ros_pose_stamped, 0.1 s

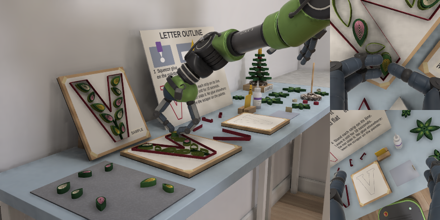R 446 -189 205, 63 5 -78, -22 -95 -24, 126, tips 0 -75 146, 12 74 147, -12 74 147. L 523 237 26, 3 14 -99, 82 56 10, 7, tips 0 13 130, 12 -12 131, -12 -12 131. Base. Camera -153 919 330, 70 -67 -24, -69 -72 -1
right_pose: {position: {x: 0.4461, y: -0.1885, z: 0.2049}, orientation: {x: -0.931, y: 0.144, z: -0.326, w: 0.079}}
right_gripper: {position: 0.1261}
right_thumb: {thumb_x: 0.0000, thumb_y: -0.0749, thumb_z: 0.1456}
right_index: {index_x: 0.0115, index_y: 0.0736, index_z: 0.1467}
right_middle: {middle_x: -0.0115, middle_y: 0.0736, middle_z: 0.1467}
left_pose: {position: {x: 0.5235, y: 0.2371, z: 0.0257}, orientation: {x: -0.466, y: -0.882, z: -0.069, w: 0.019}}
left_gripper: {position: 0.0071}
left_thumb: {thumb_x: 0.0000, thumb_y: 0.0126, thumb_z: 0.1296}
left_index: {index_x: 0.0115, index_y: -0.0117, index_z: 0.1313}
left_middle: {middle_x: -0.0115, middle_y: -0.0115, middle_z: 0.1310}
base: {forward: 0.0000, left: 0.0000, turn_left: 0.000}

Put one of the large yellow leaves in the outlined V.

right_pose: {position: {x: 0.4464, y: -0.1886, z: 0.2047}, orientation: {x: -0.931, y: 0.144, z: -0.326, w: 0.079}}
left_pose: {position: {x: 0.5221, y: 0.2377, z: 0.0224}, orientation: {x: -0.465, y: -0.884, z: -0.056, w: -0.009}}
left_gripper: {position: 0.0000}
left_thumb: {thumb_x: 0.0000, thumb_y: 0.0099, thumb_z: 0.1279}
left_index: {index_x: 0.0115, index_y: -0.0084, index_z: 0.1296}
left_middle: {middle_x: -0.0115, middle_y: -0.0092, middle_z: 0.1297}
base: {forward: 0.0000, left: -0.0001, turn_left: 0.000}
